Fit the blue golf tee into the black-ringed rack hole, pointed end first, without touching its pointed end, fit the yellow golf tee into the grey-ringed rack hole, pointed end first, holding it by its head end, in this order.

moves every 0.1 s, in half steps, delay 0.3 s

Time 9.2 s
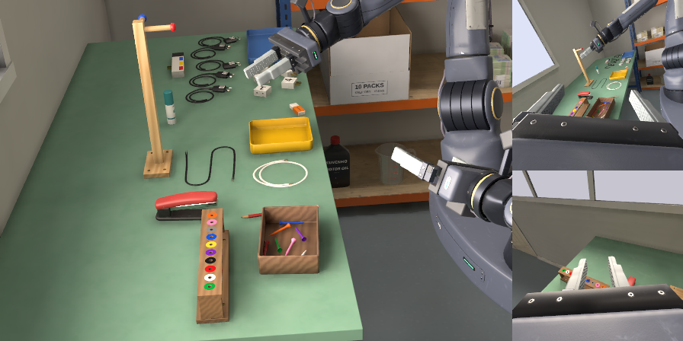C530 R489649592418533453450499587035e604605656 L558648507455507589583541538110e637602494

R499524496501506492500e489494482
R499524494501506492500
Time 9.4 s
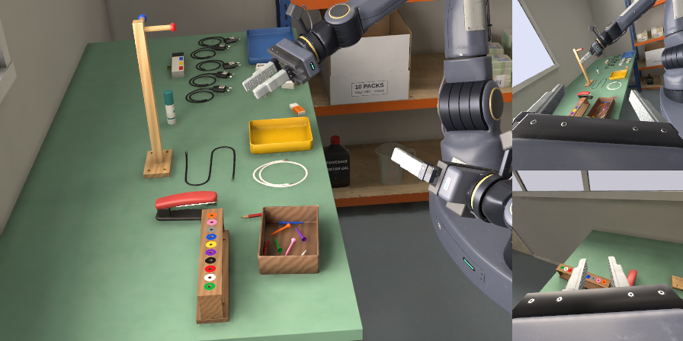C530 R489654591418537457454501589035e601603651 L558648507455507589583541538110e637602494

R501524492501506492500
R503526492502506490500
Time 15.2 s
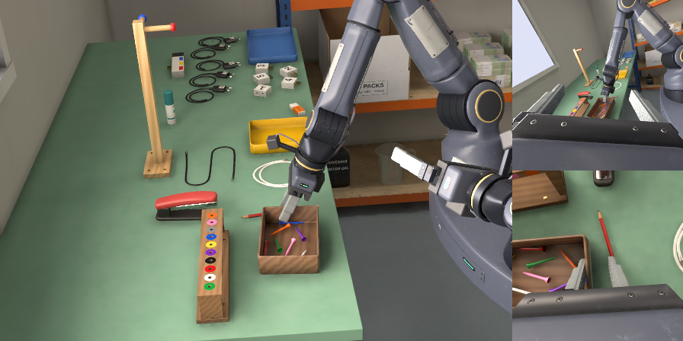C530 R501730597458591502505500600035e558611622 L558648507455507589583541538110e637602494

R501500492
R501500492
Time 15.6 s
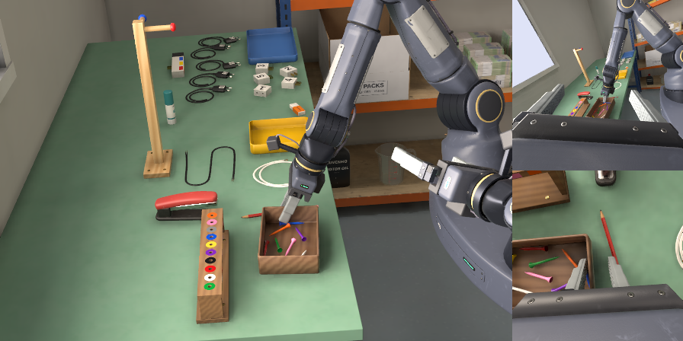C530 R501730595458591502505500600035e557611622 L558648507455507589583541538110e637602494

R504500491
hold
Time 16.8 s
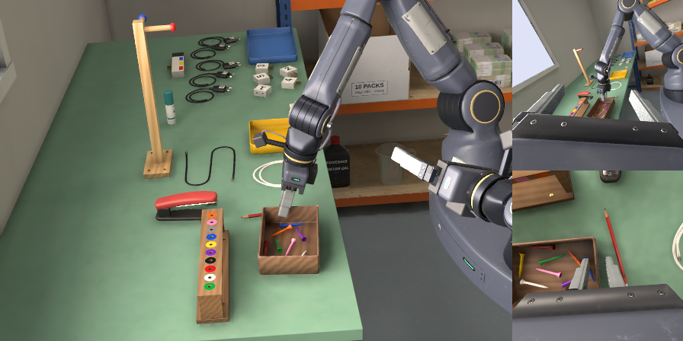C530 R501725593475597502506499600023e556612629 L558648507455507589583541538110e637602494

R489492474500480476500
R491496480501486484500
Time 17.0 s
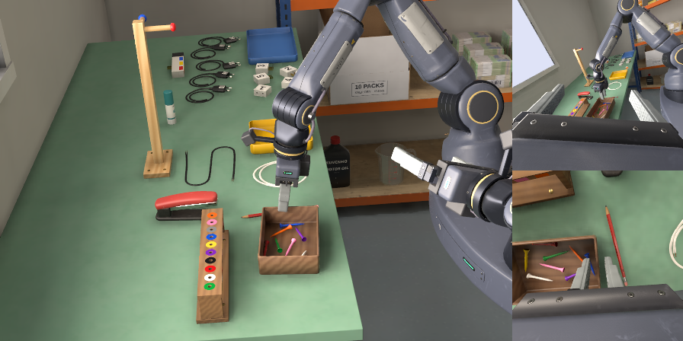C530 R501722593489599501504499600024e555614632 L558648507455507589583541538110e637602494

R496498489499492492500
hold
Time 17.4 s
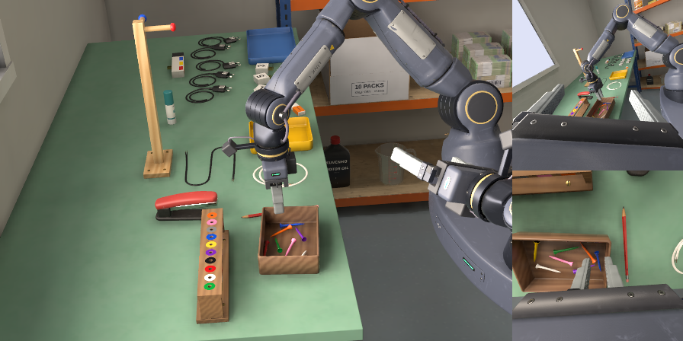C530 R499720587504600501492499600024e547620631 L558648507455507589583541538110e638602494

R500498502502500502490
R498498502504496503500
R496498501507492505500
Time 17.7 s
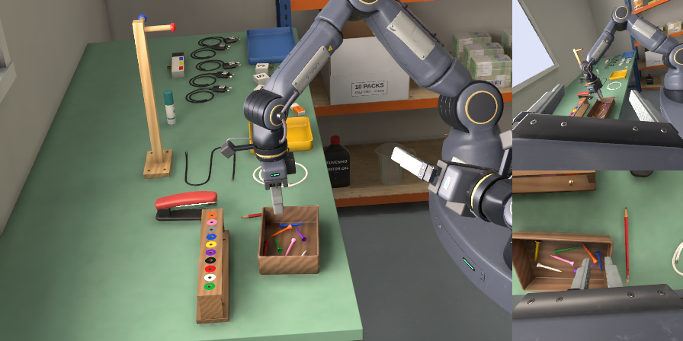C530 R499720587505600501491500600024e546621631 L558648507455507589583541538110e638602494

R492498501509492506500
R492498499509492506500
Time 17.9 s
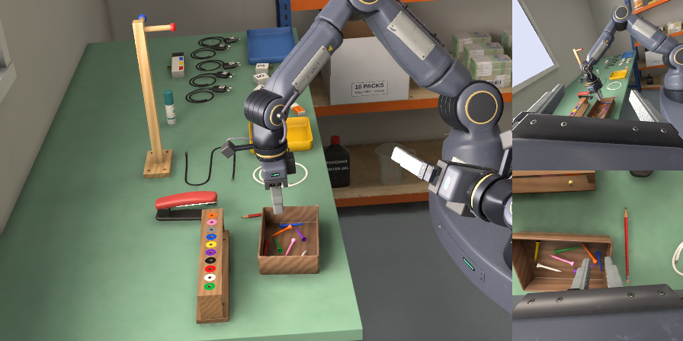C530 R499720587505600501491499600024e546621631 L558648507455507589583541538110e638602494

R492498501509490508500
R496506501505492505500
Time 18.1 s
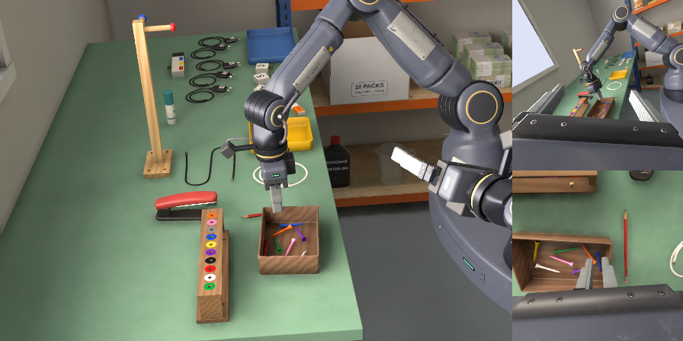C530 R498720587503600504488497599014e546621630 L558648507455507589583541538110e638602494

R498518502504496503500
R498532502
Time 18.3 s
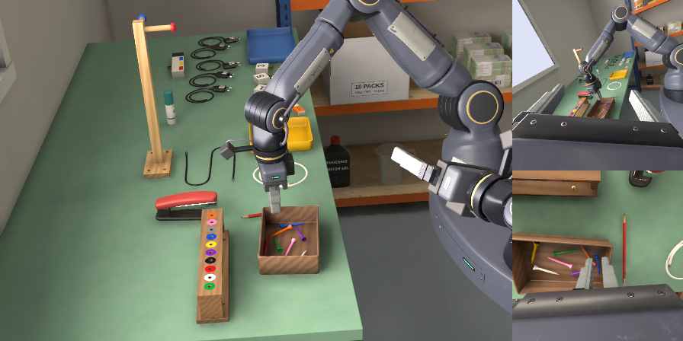C530 R497720587501600507486493599014e546621628 L558648507455507589583541538110e638602494

R500536500
R502532500
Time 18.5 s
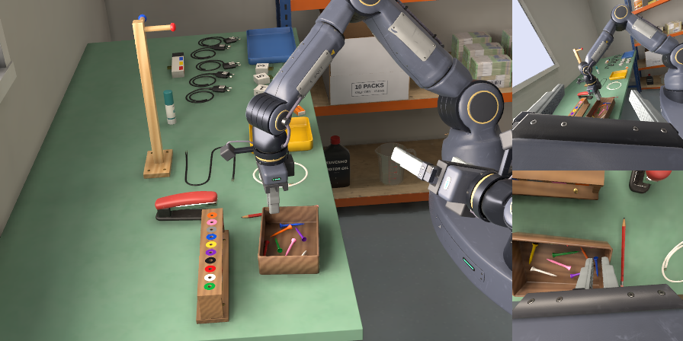C530 R496720587498600509483490598014e546621627 L558648507455507589583541538110e638602494

R502524502
R502512502
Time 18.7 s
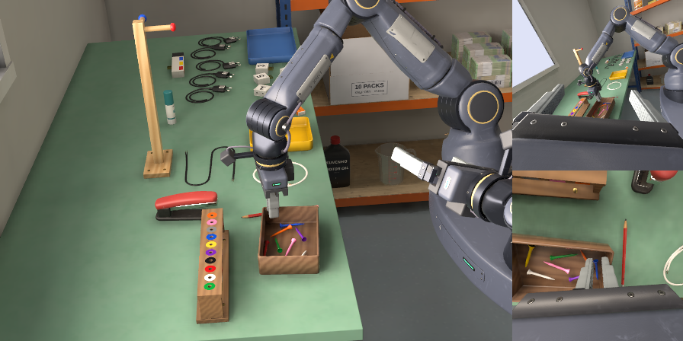C530 R496725587498599510482489598014e543623626 L558648507455507589583541538110e638602494

hold
hold
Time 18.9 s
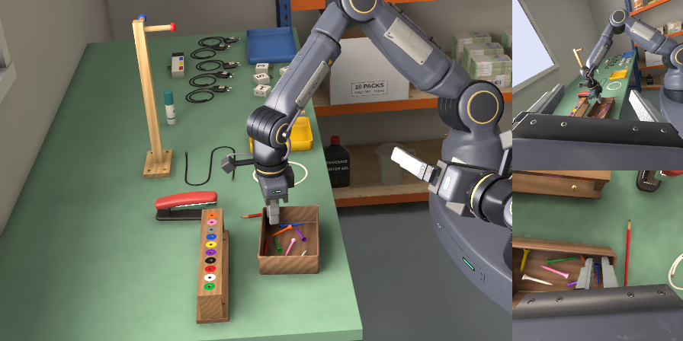C530 R496728587498599510482489598014e543624626 L558648507455507589583541538110e638602494

hold
R502500500
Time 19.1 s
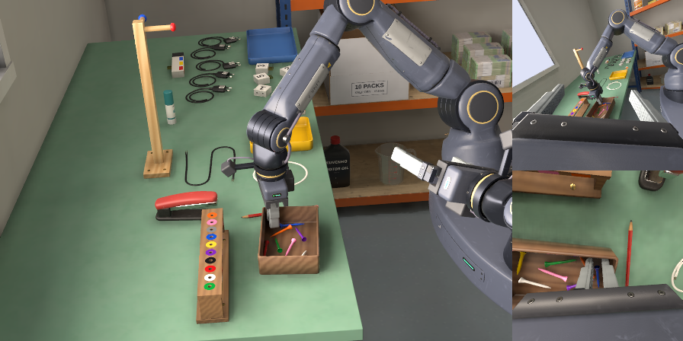C530 R496729587498599510482489598014e542624625 L558648507455507589583541538110e638602494

R502504500498500500500
R502508500
R502510500
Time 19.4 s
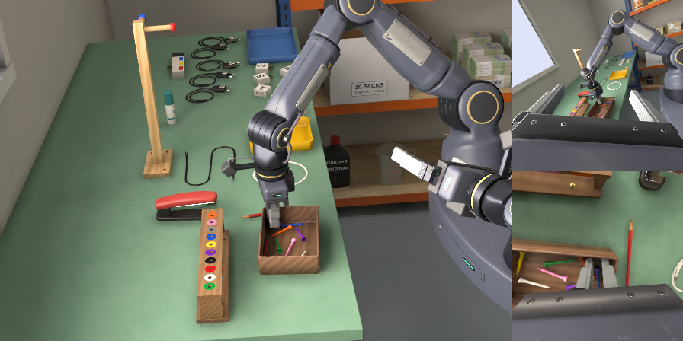C530 R496729587498599510482489598014e542624625 L558648507455507589583541538110e638602494

R502510500
R500506502
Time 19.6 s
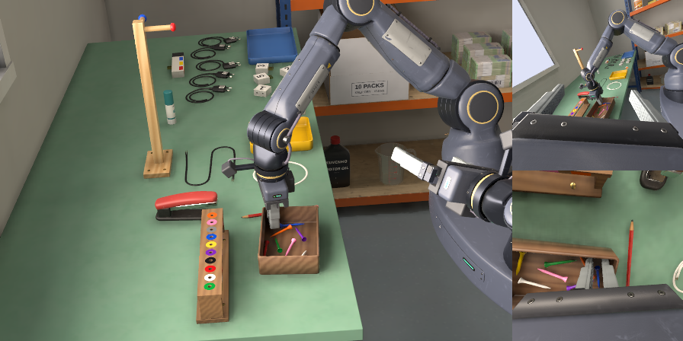C530 R496730587498600510482490598014e542624626 L558648507455507589583541538110e638602494

R502504502
R506500501
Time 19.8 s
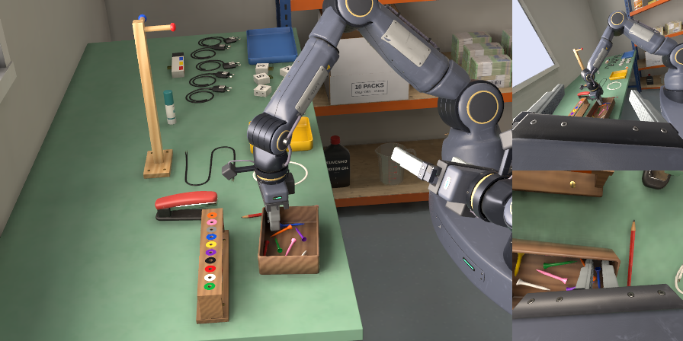C530 R496731587498600510482490598014e541625625 L558648507455507589583541538110e638602494

R512498502
R512498502
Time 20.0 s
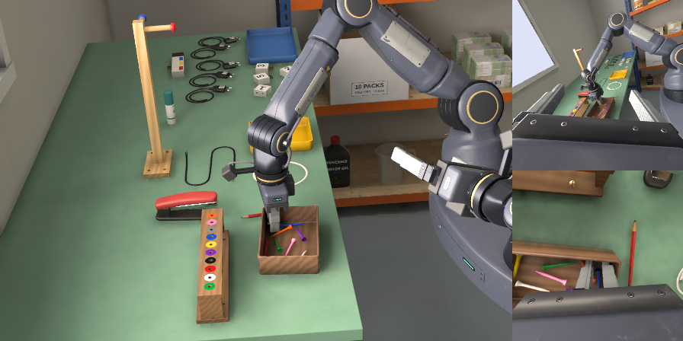C530 R496732587498600510482490598014e541625625 L558648507455507589583541538110e638602494

R508500501
R504502501
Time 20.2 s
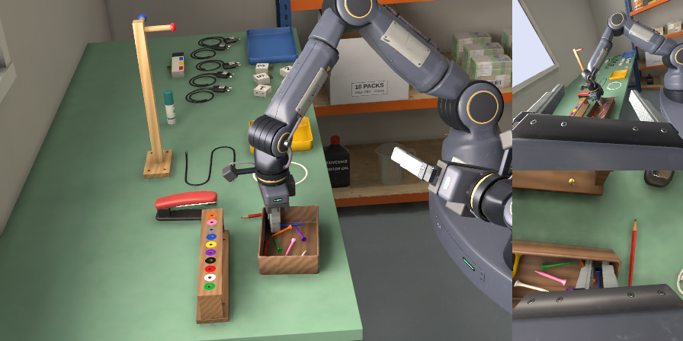C530 R496732587498600510482490598014e541625625 L558648507455507589583541538110e638602494

R502502500
R502502500500500500495
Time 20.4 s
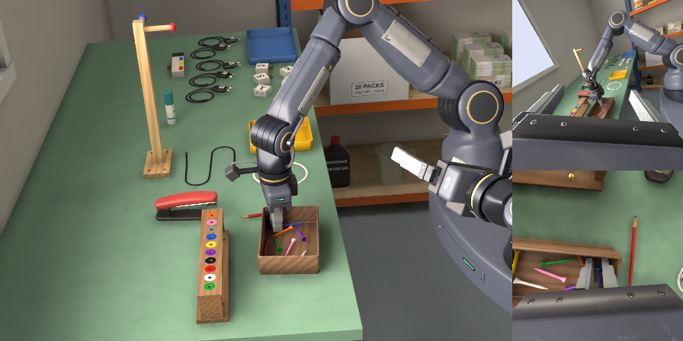C530 R498732587498600510482490598014e542625626 L558648507455507589583541538110e638602494

hold
hold
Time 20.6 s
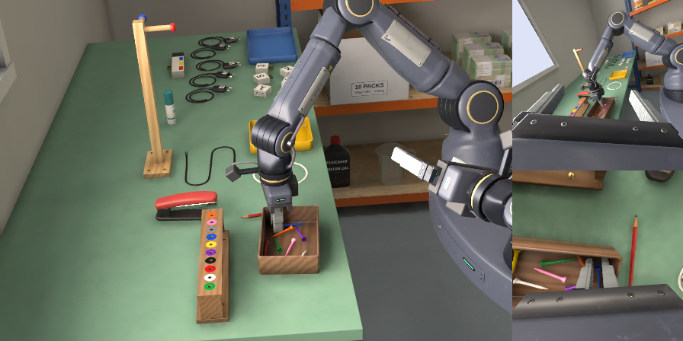C530 R498732587498600510482490598014e542625626 L558648507455507589583541538110e638602494

hold
hold
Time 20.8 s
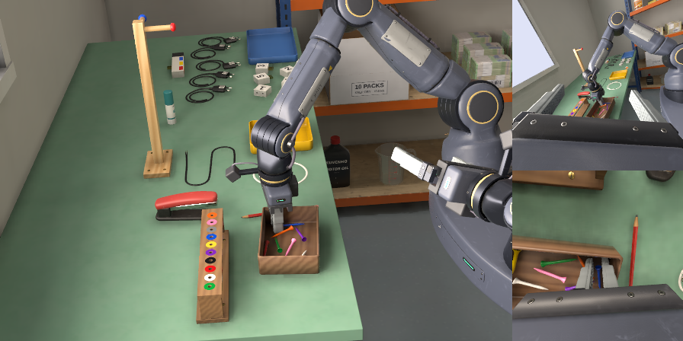C530 R498733587498600510482490598013e542625625 L558648507455507589583541538110e638602494

hold
R502500502500500500497
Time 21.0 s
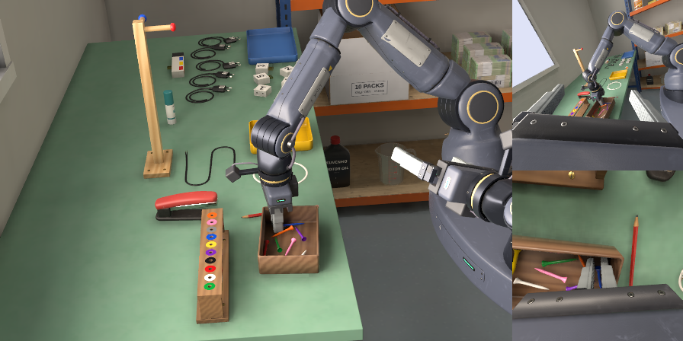C530 R498733587498600510482490598010e541625625 L558648507455507589583541538110e638602494

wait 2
R502484502
R502468502
R502448500
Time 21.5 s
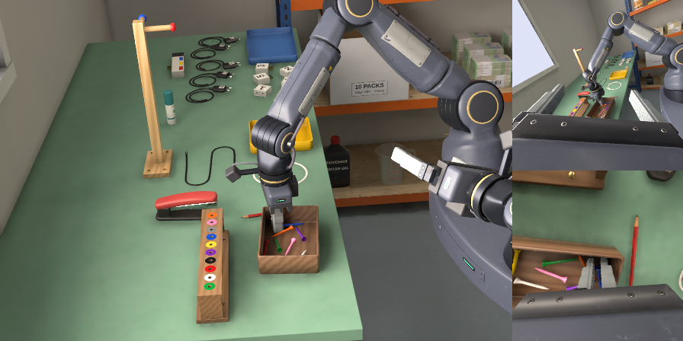C530 R498733587498600510482490598010e541625625 L558648507455507589583541538110e638602494

R500436498500500502500
R492432488497496514500
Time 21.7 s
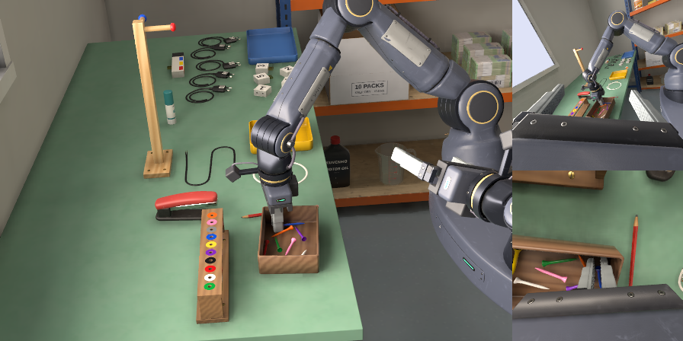C530 R498732587498600510482490598010e542625626 L558648507455507589583541538110e638602494

R484432477493494527500
R478442467490494533500
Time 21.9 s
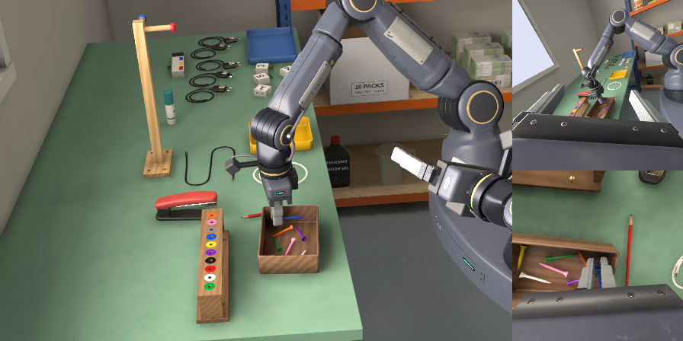C530 R498727587498600510482490598010e544622627 L558648507455507589583541538110e638602494

R474452463490494535500
R473460460489492537500
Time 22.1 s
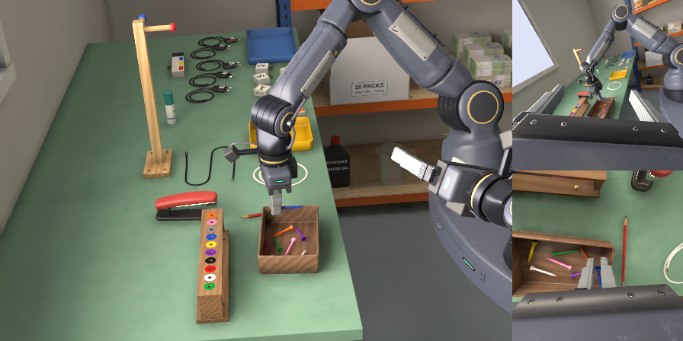C530 R497719586494599509482490598010e548619628 L558648507455507589583541538110e638602494

R473462458489492539500
R473468460489494537500e526480478
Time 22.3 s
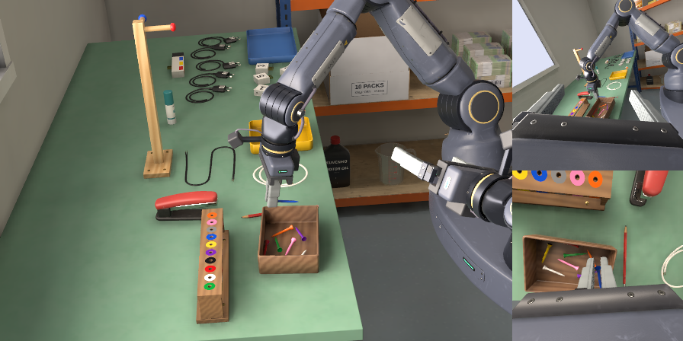C530 R495713583482598505481492598010e552615628 L558648507455507589583541538110e638602494

R473470460489494537500
R475472459487494538500
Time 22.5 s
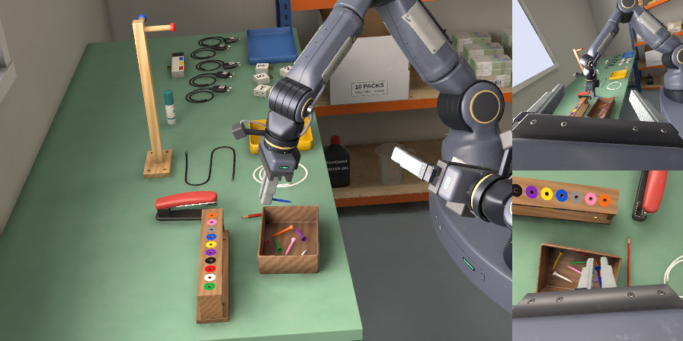C530 R491709579469595501479493597010e555613628 L558648507455507589583541538110e637602494

R476474463487494536500
R476476463487494536500
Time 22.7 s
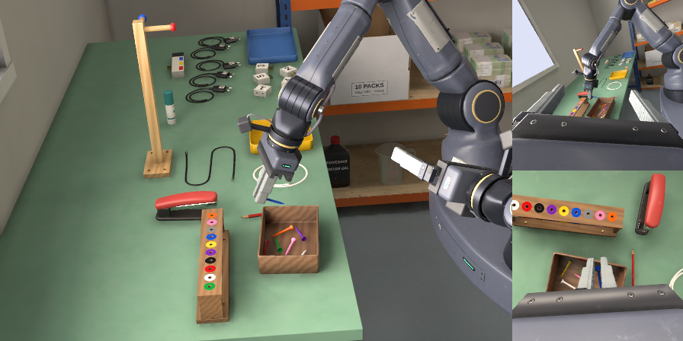C530 R488706574457590496478493597010e558611626 L558648507455507589583541538110e637602494

R478480463487496536500
R481482462487496536500
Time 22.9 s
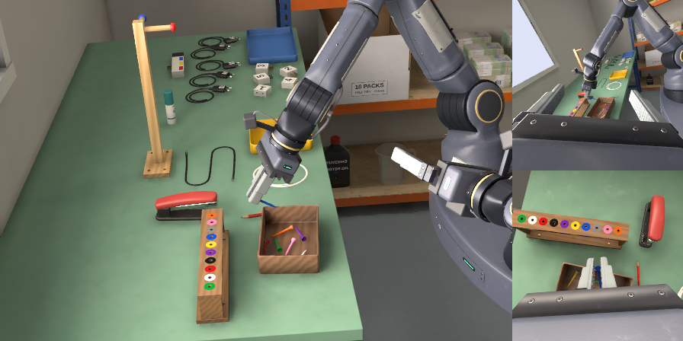C530 R485703570445583491476495597010e560609623 L558648507455507589583541538110e637602494

R481484462487494536500e479512484
R478484463487494536500
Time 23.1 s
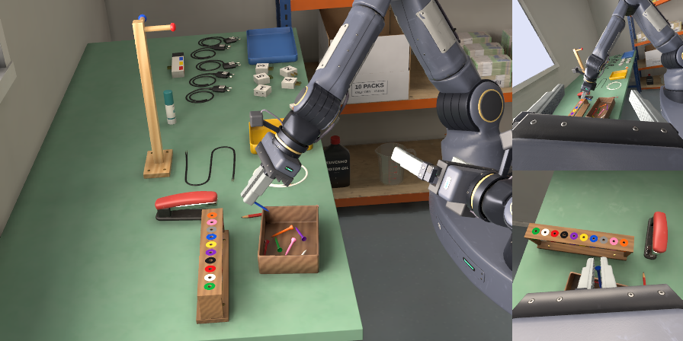C530 R483700566435575486475496597010e562608620 L558648507455507589583541538110e638602494

R478486465485496538500
R480488464483496538500
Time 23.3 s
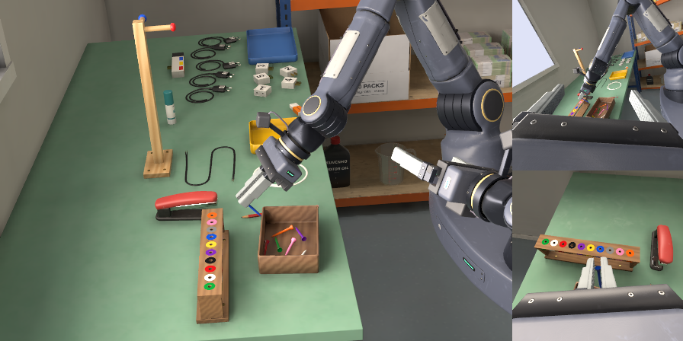C530 R481699562426565482474497596010e563608616 L558648507455507589583541538110e638602494

R480490464483496538500
R482494464485496538500
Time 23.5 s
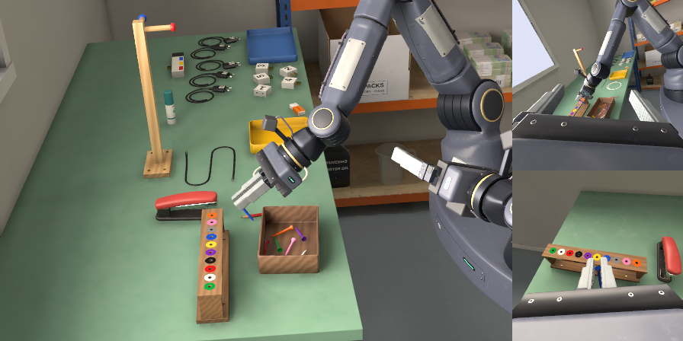C530 R478697558419554478472497596010e559610615 L558648507455507589583541538110e637601494

R482500464485496536500
R480506466486496532500
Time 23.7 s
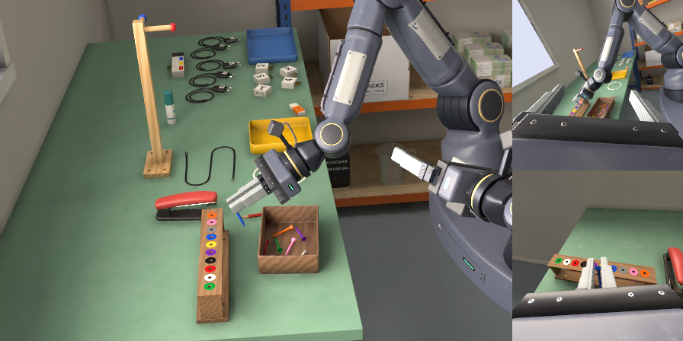C530 R476696554413542474471499596010e554613614 L558648507455507589583541538110e637601494

R479512468489496528500
R484516477493498517500
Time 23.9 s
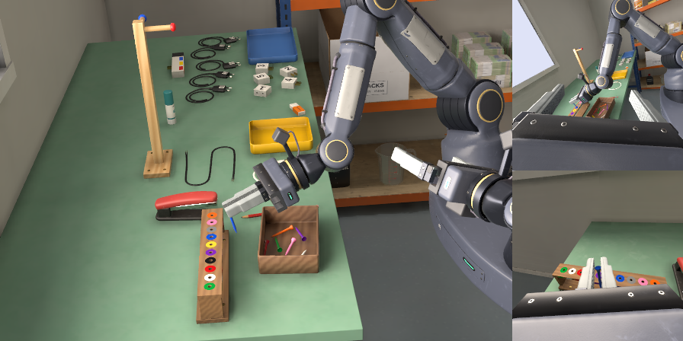C530 R474696549408525470469501595010e546621609 L558648507455507589583541538110e637601494

R490516486
R495510495
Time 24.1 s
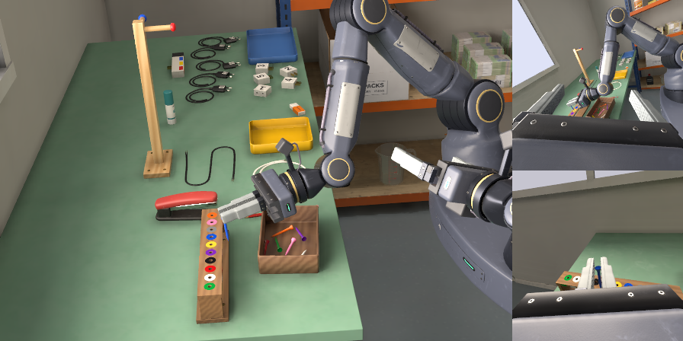C530 R471697545406513468468502595010e541627605 L558648507455507589583541538110e638601494

hold
hold
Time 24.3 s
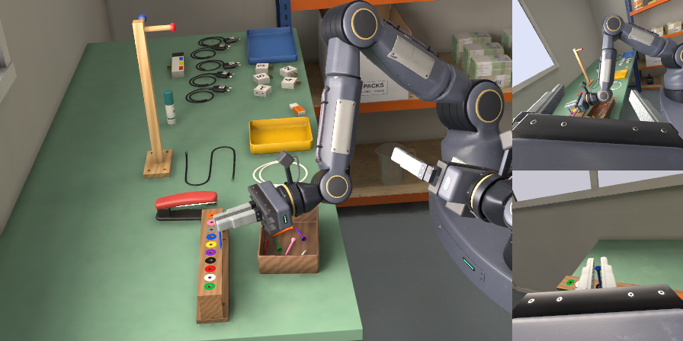C530 R469699542406508467467502594010e539630603 L558648507455507589583541538110e638601494

hold
R500498502
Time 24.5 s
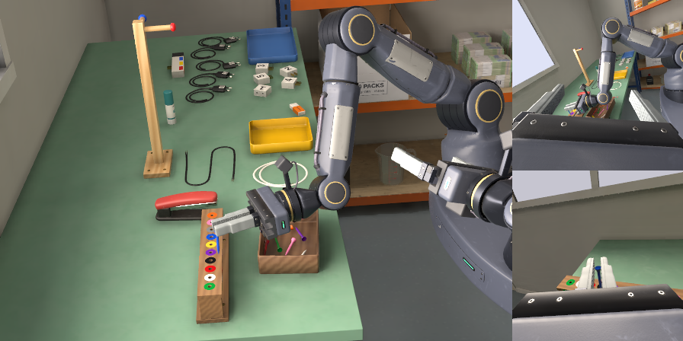C530 R469700542406508467467502594010e538631603 L558648507455507589583541538110e638601494

R496500501
R492500499
R490502498
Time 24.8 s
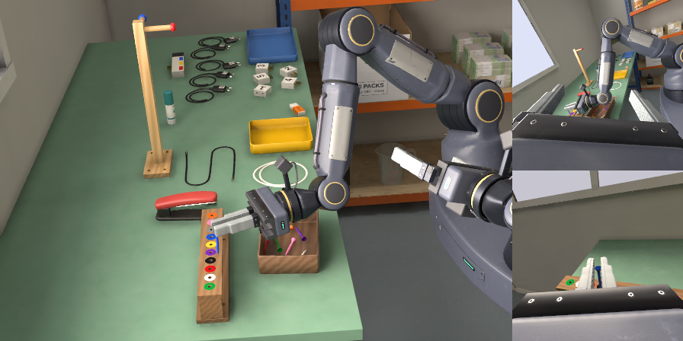C530 R469700542406508467467502594010e538631603 L558648507455507589583541538110e638601494

R490500500
R490502500
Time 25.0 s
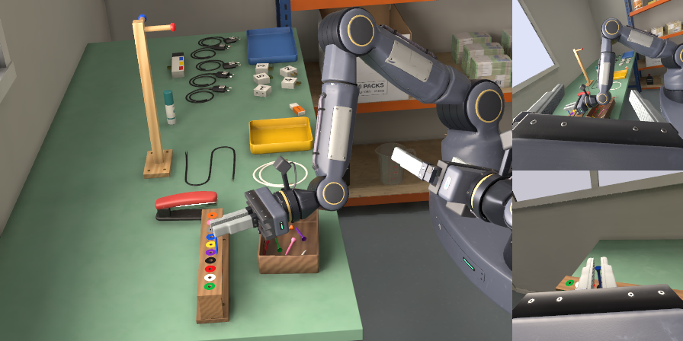C530 R468700542406508467467502594010e538631603 L558648507455507589583541538110e638601494

R492502499502500500500
R492500499
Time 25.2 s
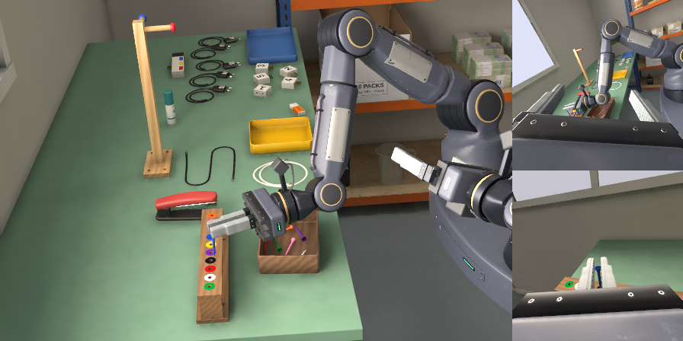C530 R466700541406508467467502594010e537632603 L558648507455507589583541538110e638601494

R494502501
R498506502
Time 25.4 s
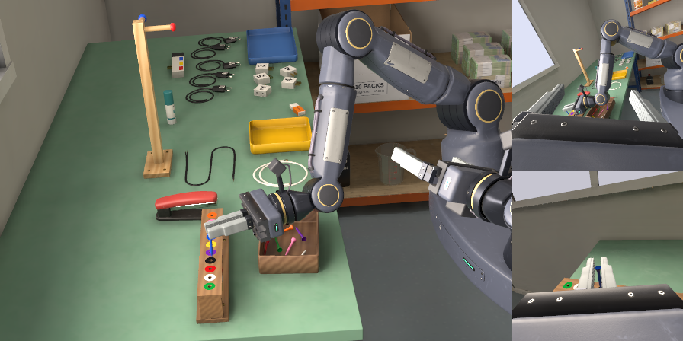C530 R465701541406508467467502594010e537632603 L558648507455507589583541538110e638601494

R502508502
R502508502
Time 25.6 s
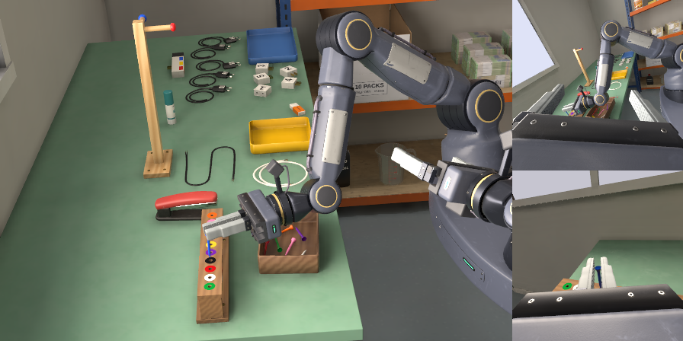C530 R464701541406508467467501594010e537633603 L558648507455507589583541538110e638601494

R502510502e500504490
R502510502e500504490
